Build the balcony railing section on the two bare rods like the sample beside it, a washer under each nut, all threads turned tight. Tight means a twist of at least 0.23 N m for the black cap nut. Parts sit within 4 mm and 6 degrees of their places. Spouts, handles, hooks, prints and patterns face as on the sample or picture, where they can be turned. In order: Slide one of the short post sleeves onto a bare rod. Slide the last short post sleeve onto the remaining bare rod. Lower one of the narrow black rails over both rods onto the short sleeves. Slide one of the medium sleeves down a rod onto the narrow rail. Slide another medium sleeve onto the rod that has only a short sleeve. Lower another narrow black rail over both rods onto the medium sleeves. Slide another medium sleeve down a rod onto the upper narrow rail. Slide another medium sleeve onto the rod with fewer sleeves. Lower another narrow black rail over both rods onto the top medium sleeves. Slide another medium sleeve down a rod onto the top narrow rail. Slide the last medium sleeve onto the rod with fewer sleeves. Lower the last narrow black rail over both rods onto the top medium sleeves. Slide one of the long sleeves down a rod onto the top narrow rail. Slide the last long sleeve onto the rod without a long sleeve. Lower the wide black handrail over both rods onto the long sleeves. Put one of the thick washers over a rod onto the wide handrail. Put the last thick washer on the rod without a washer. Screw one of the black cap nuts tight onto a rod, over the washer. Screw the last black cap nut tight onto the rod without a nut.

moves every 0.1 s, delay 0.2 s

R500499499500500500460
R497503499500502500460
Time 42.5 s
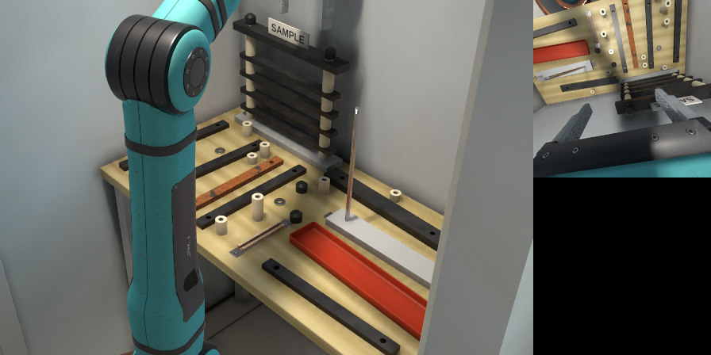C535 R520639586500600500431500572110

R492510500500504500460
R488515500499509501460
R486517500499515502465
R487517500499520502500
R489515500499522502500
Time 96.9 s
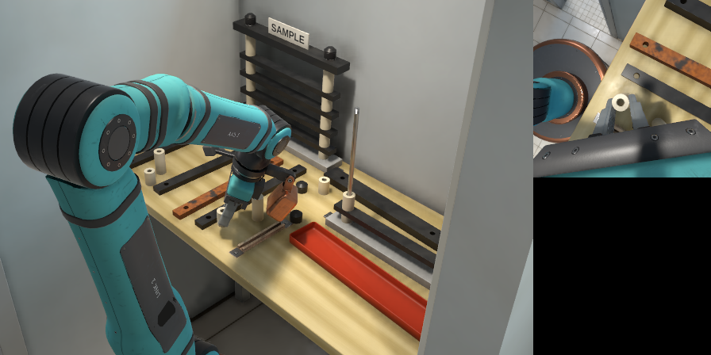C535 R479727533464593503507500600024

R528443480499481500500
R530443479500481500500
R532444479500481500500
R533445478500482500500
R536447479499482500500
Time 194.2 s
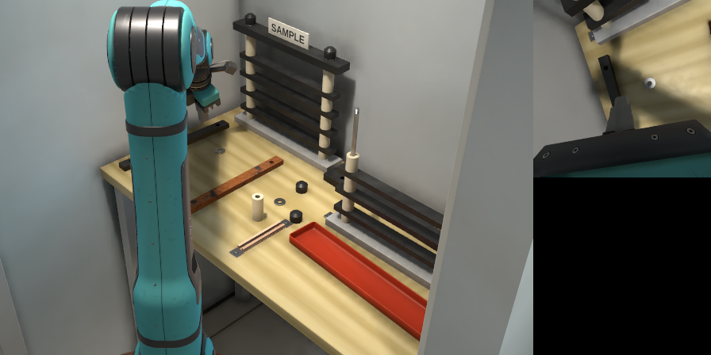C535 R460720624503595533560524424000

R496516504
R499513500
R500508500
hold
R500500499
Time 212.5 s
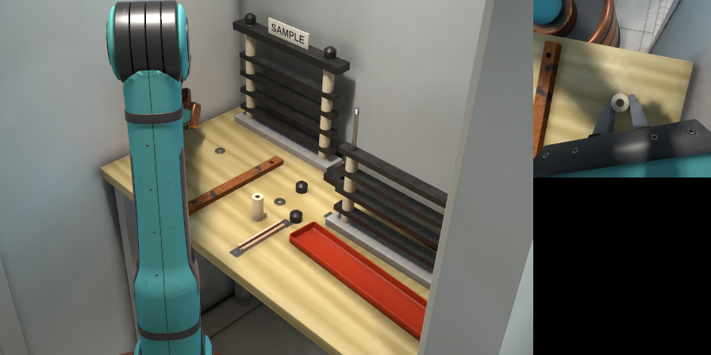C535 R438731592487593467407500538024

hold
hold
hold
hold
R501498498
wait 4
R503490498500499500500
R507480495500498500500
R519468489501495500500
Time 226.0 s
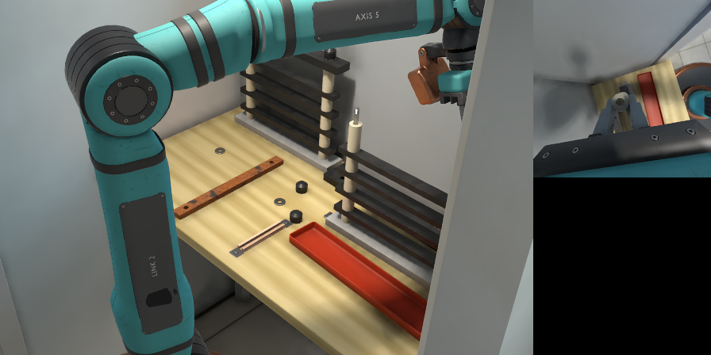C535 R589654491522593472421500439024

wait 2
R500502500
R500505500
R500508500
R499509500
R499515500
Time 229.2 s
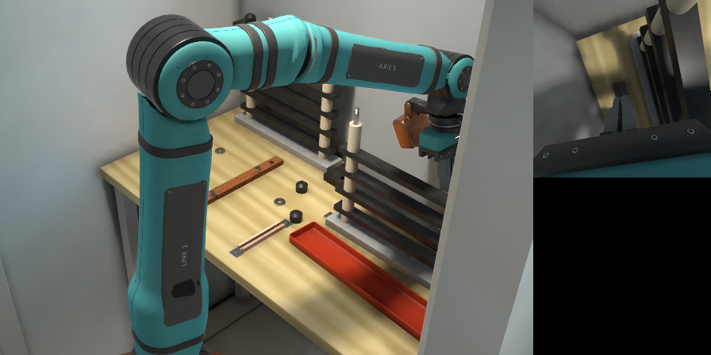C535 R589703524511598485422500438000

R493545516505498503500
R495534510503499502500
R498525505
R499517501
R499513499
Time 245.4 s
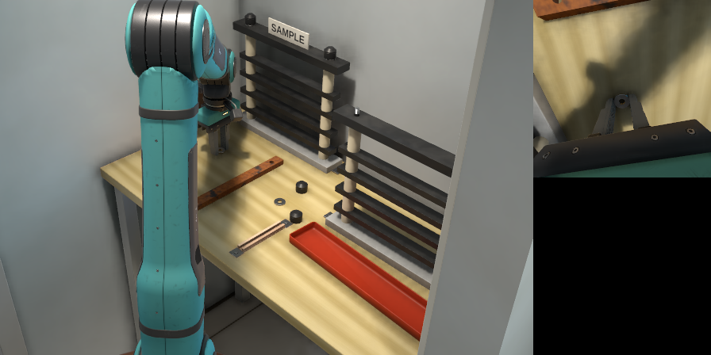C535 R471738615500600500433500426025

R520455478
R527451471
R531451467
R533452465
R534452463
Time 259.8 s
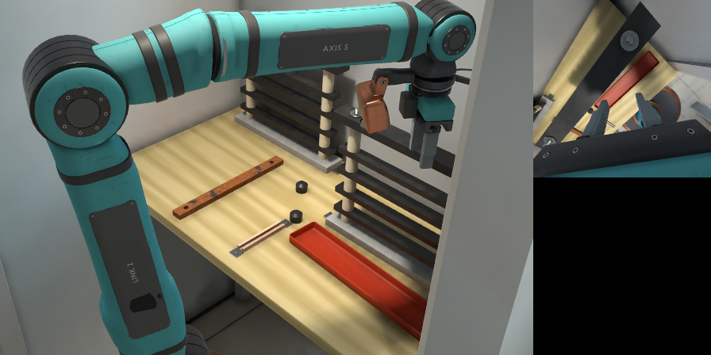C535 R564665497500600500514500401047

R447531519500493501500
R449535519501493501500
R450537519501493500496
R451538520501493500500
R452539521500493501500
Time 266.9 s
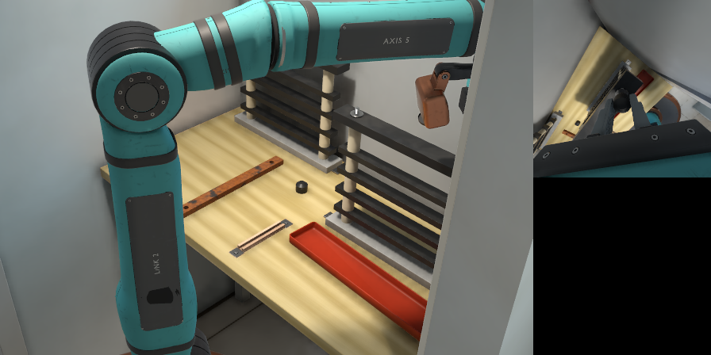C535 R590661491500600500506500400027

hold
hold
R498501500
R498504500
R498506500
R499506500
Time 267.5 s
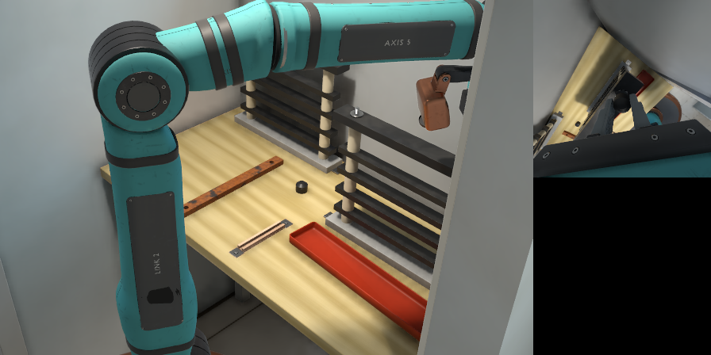C535 R590662491500600500505501400027

R499506500
R499506500
hold
hold
R499500500500522499500
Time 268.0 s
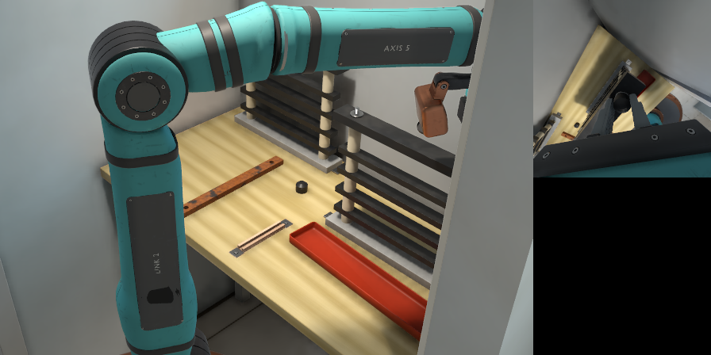C535 R589665491499600500505500400027

R499500500499543499500
R499500500500559500500
R499500500500563500500
R499500500500564500500
R499500500500564500500
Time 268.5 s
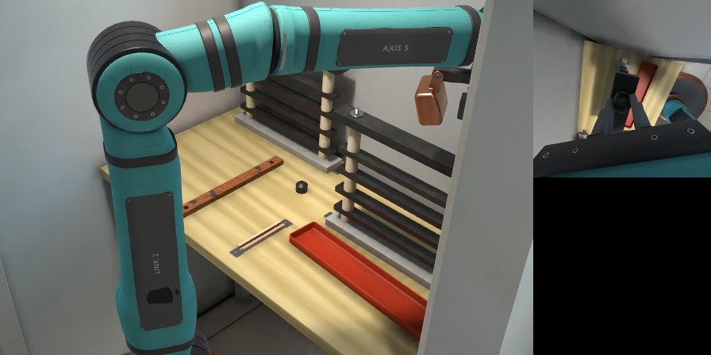C535 R589665491500600500456500410027

R499500500500564500500
R499500500500564500500
R499500500500564500500
R499500500500564500500
R499500500500564500500
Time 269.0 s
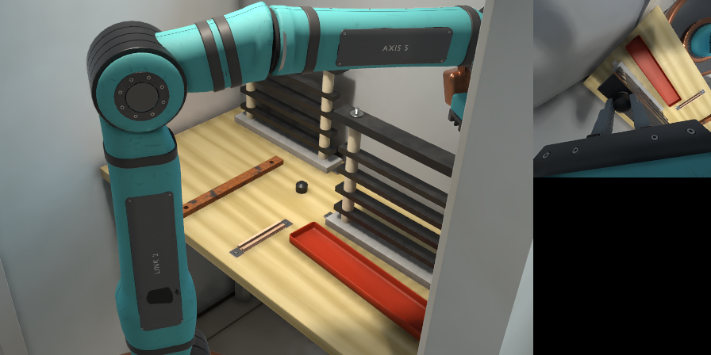C535 R589665491500600500401500487027

R499500500500564500500
R499500500500564500500
R499500500500564500500
R499500500500564500500
R499500500500556500506
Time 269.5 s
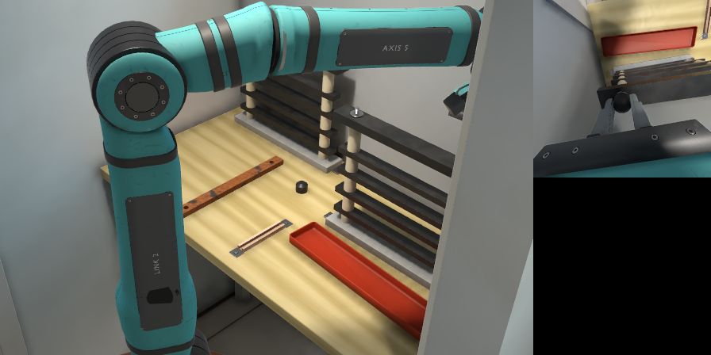C535 R589665491500600500434500575027

R499500500500519500500
R499500500500476500510
R499500500500445500500
R499499500501435500500
R499498500501433500500
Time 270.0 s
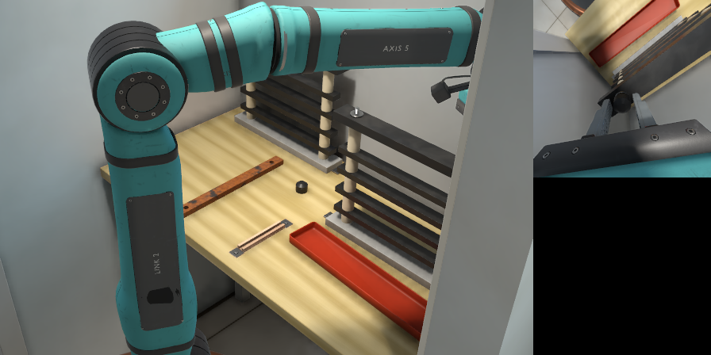C535 R590665491500600500461500592037

R499498500500432500500
R499499500500432500500
R499499499500432500500
R499499499500433500500
R499498499500433500500
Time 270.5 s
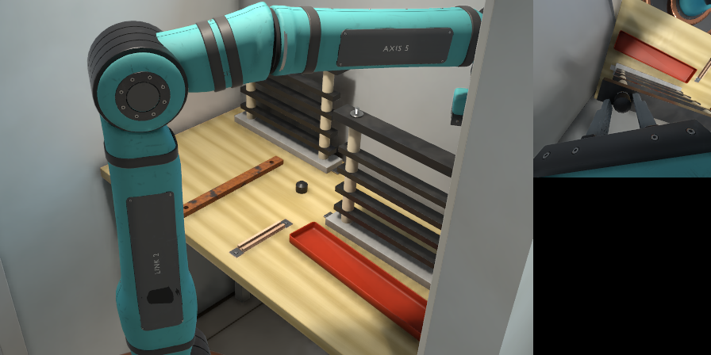C535 R590665491500600500401500513037

R498498500500433500500
R499498500500433500500
R499499500500433500500
R499499500500440500490
R499499500500479500500
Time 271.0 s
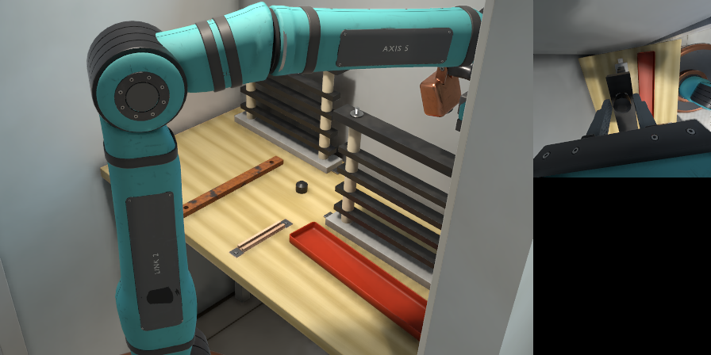C535 R590665491500600500439500421037

R499499500500523500464
R499499500500555500500
R499499500500566500500
R499499500500568500500
R499499500500568500500
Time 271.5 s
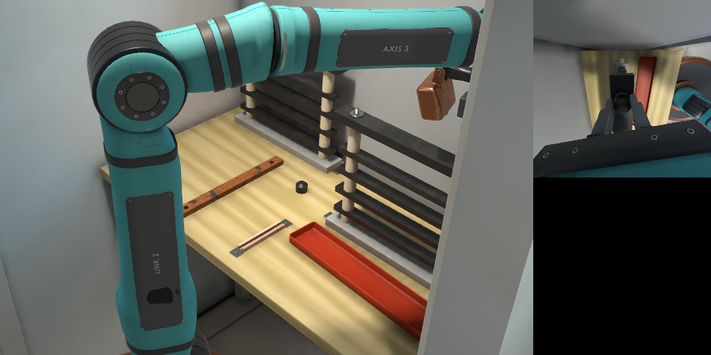C535 R590665491500600500435500424027

R499499500500567500500
R499499501500568500500
R499499501500568500500
R499499501500568500500
R500499501500567500500
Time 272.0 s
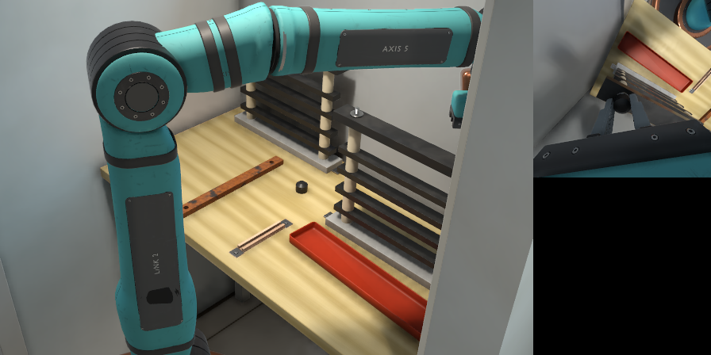C535 R589665491500600500402500518027

R500499501501567500500
R500499500501567500500
R500499500500560500506
R500499500500522500500
R500499500500477499510
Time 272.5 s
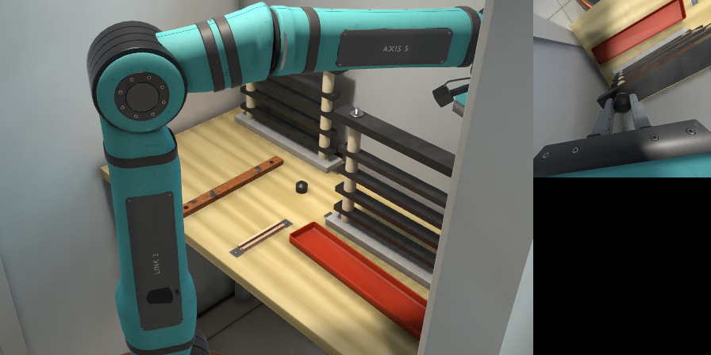C535 R589665491500600500466500594027

R500499500501445499500
R499498500501434500500
R499498500500432500500
R499499500500432500500
R499499500500433499500
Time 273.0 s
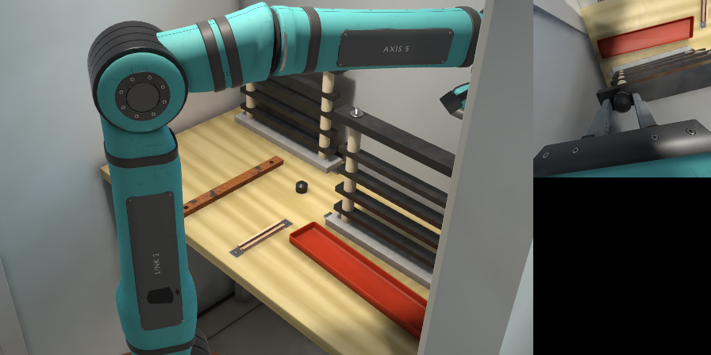C535 R590665491500600500428500569037

R498499499500433500500
R498498499500433500500
R499499500500432500500
R499499500500432500500
R499499500500433500500
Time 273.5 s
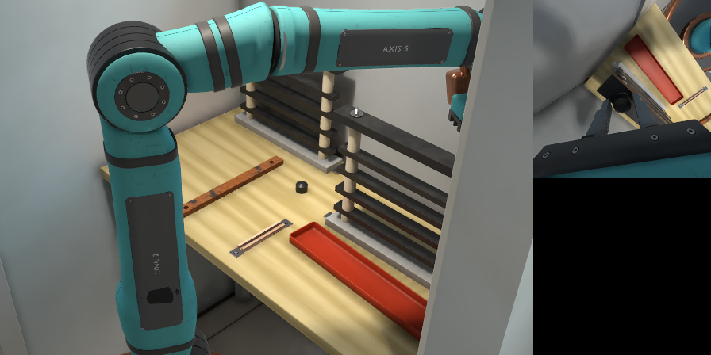C535 R589665491500600500404500472037

R499499500500433500500
R499498500500440500490
R499499500500479500500
R499499500500523500472
R499499500500555500500
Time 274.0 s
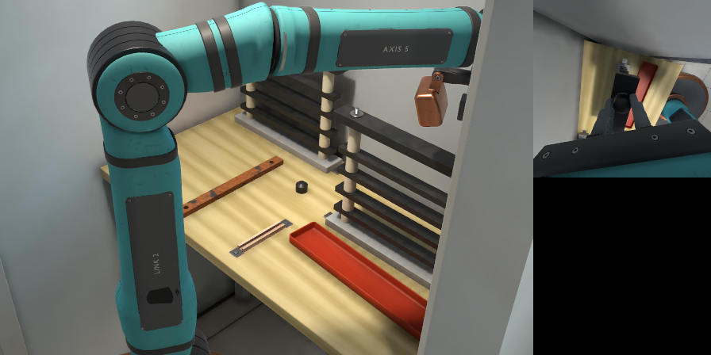C535 R590665491500600500471500404028

R499499500500566500500
R499499500500568500500
R499499500500568500500
R499499500500567500500
R499499500500567500500
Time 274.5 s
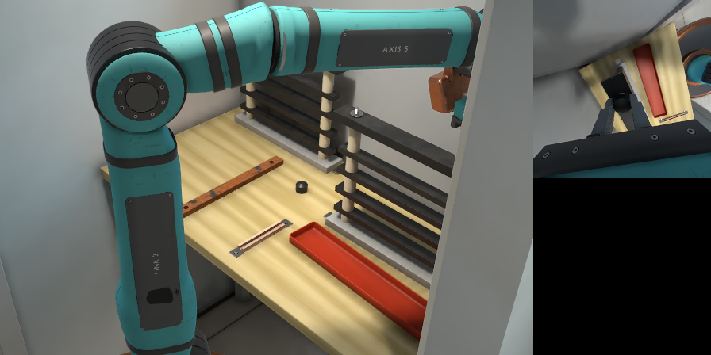C535 R589666491500600500410500457027

R499499500500567500500
R499499500500568500500
R500499500500568500500
R500499500501568500500
R500499500501567500500
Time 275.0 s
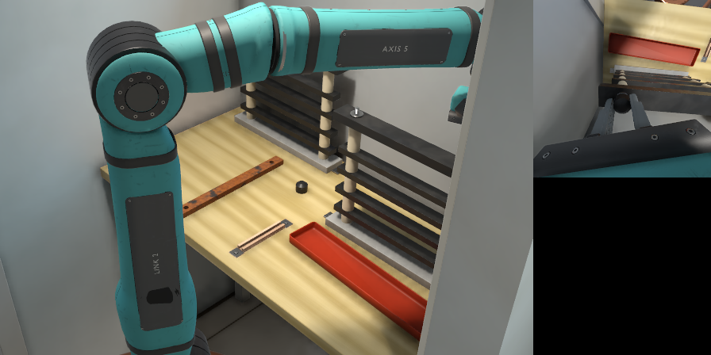C535 R589666491500600500418500557027

R500499500500564500500
R500499500500544500500
R500499500500522500500
hold
hold
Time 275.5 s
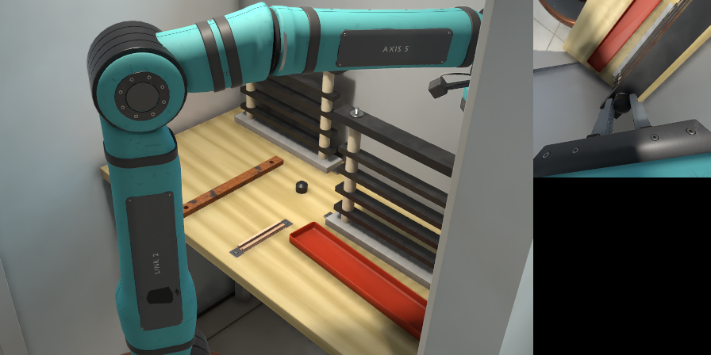C535 R589666491500600500493500600027

hold
R500499500500477500510
R500499500500453500500
R500499500501436500500
R499498500501432500500
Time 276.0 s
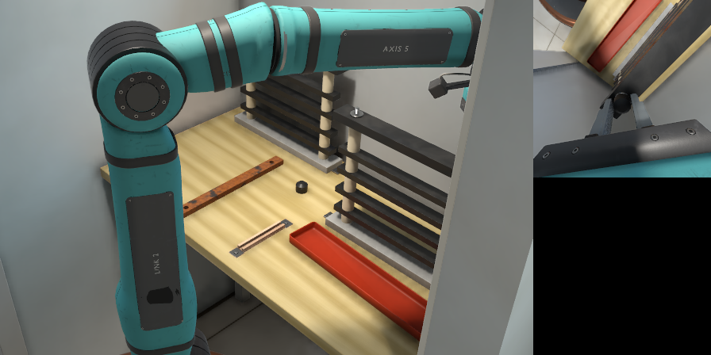C535 R589666491500600500481500598037

R498498499501432500500
R499498499500433499500
R499499500500433499500
R499499500500433500500
R498499500500432500500
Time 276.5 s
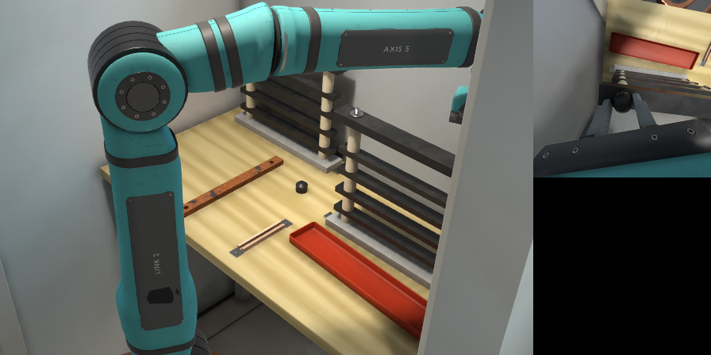C535 R590666491500600500406500534037

R499499500500432500500
R499499500500433500500
R499499500500433500500
R499499500500433500500
R499498499500440500490
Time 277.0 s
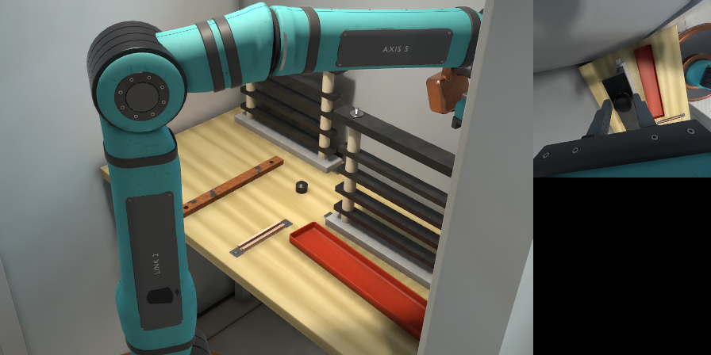C535 R590666491500600500424500435037

R499498499500479500500
R499499500500523500472
R499499500500555500500
R499499500500566500500
R499499500500568500500
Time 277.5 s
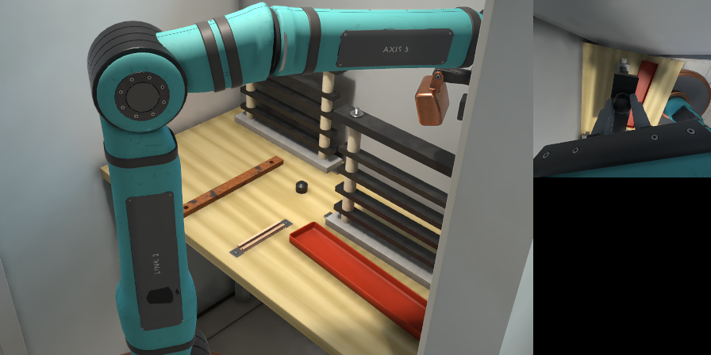C535 R590666491500600500452500412027

R499499500500568500500
R499499501500567500500
R499499501500567500500
R499499501500567500500
R499499501500568500500
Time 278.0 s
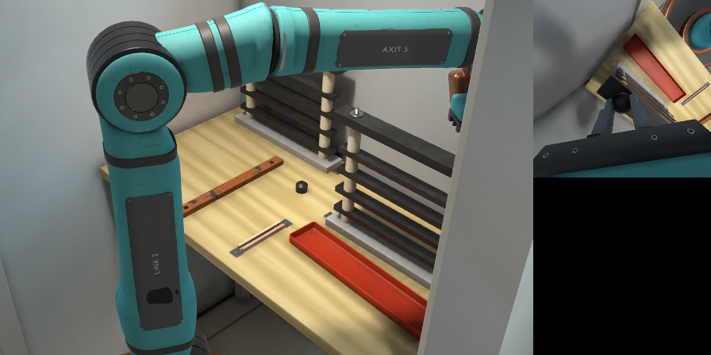C535 R589666491500600500400500497027

R500499501501568500500
R500499501501568500500
R500499500500567500500
R500499500500560500506
R500499500500521500500
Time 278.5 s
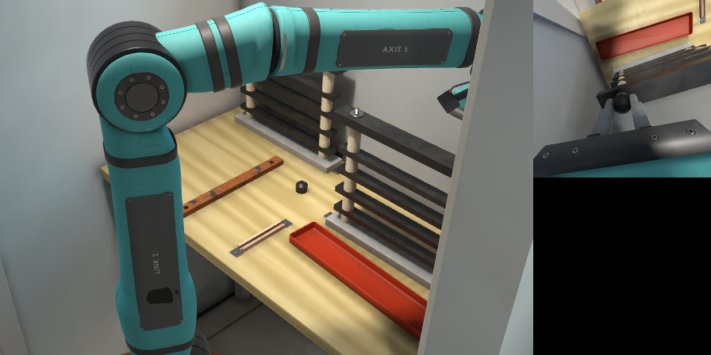C535 R589666491500600500448500585027

R500499500500477499510
R500499500500445499500
R499498500501434500500
R499498500500432500500
R499499500500432500500
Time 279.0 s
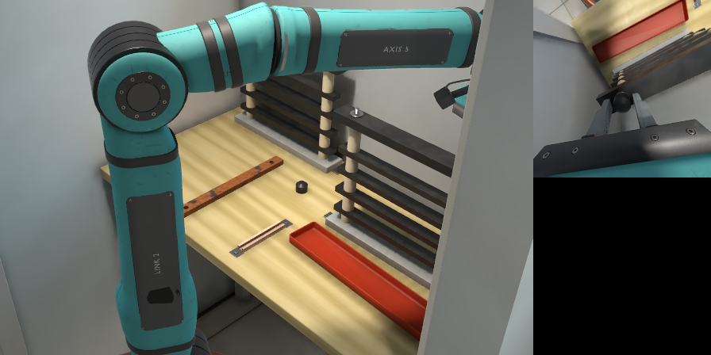C535 R590666491500600500444500583037

R499499500500432500500
R498499500500433500500
R499498499500433500500
R499499499500433500500
R499499500500432500500
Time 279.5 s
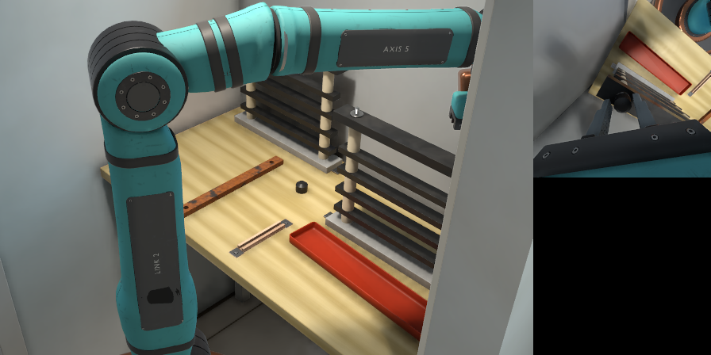C535 R590666491500600500400500493037

R499499500500432500500
R499498500500432500500
R499498500500440500490
R499499500500479500500
R498499500500524500463
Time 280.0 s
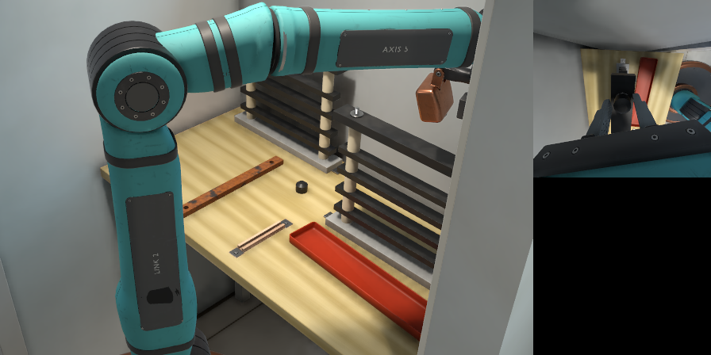C535 R590666491500600500457500410037

R499499500500556501500
R499499500500566501500
R499499500500568500500
R499499500500568500500
R499499500500568500500
